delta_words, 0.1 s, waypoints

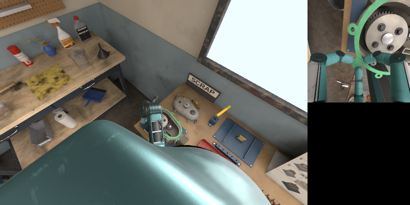R -37 741 330, -1 100 -1, 45 0 -89, 24, tips 0 -21 136, 17 10 136, -17 10 136. Base. Camera 864, 0 86 52, 100 0 0

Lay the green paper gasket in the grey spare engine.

R left 3 away 3 tipaway 0 close 1t500501500i500500499m500500500
